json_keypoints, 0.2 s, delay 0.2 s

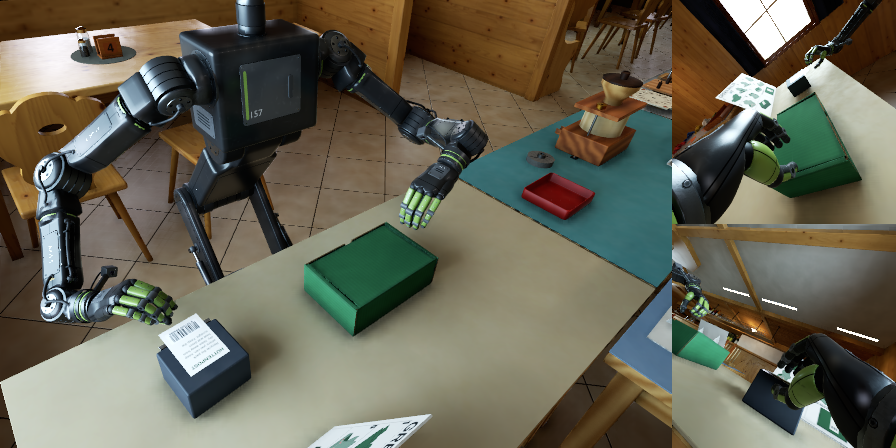R 349 -410 855, 75 57 -34, 28 20 94, 26, tips 15 27 124, 21 67 126, 4 68 126, -12 68 121, -27 70 109. L 472 122 926, 1 -32 -95, -17 93 -31, 32, tips 15 -23 124, 21 -70 126, 4 -70 125, -13 -71 122, -28 -73 109. Base. Camera 951 -542 1517, -58 53 -62, 64 77 6
{"right": {"points": [259.3, -478.4, 895.9, 342.6, -414.6, 833.3, 355.4, -405.6, 876.4], "thumb": [14.9, 26.8, 124.2], "index": [20.9, 67.4, 125.7], "middle": [4.4, 67.8, 125.6], "ring": [-12.2, 68.1, 121.4], "little": [-27.1, 70.2, 108.8]}, "left": {"points": [470.7, 160.4, 1039.7, 467.7, 146.6, 917.8, 476.4, 98.3, 934.0], "thumb": [15.2, -23.4, 124.2], "index": [21.2, -70.0, 125.6], "middle": [3.8, -70.0, 125.0], "ring": [-12.6, -70.9, 121.8], "little": [-27.6, -72.9, 109.4]}, "base": [0.0, 0.0, 0.000]}

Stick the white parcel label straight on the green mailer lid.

{"right": {"points": [287.2, -476.0, 897.0, 370.6, -412.2, 834.5, 383.3, -403.2, 877.4], "thumb": [15.0, 26.5, 124.2], "index": [20.9, 66.9, 124.9], "ring": [-12.3, 67.5, 121.5], "little": [-27.1, 70.0, 108.8]}, "left": {"points": [470.3, 160.4, 1040.0, 467.4, 146.6, 918.0, 476.1, 98.3, 934.2], "thumb": [15.4, -23.4, 125.0], "index": [21.2, -69.9, 124.8], "middle": [3.8, -69.3, 125.4], "ring": [-12.6, -70.8, 121.9], "little": [-27.5, -72.7, 109.4]}, "base": [0.1, 0.0, 0.000]}
